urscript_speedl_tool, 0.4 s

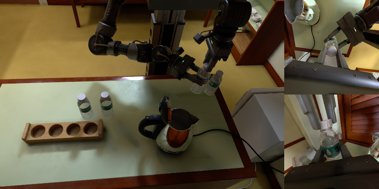R 283 558 512, 80 10 -59, -59 0 -81, 45. L 278 482 514, -1 100 1, -2 -1 100, 31. Camera 1568, 4 80 60, 100 -5 0

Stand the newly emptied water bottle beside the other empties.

speedl(in_tool([-0.001, -0.001, -0.001, 0.21, 0.00, -0.02]), a=5) # right
rq_move(159) # right
speedl(in_tool([0.000, 0.000, 0.000, -0.01, -0.01, 2.00]), a=5) # left
rq_move(206) # left
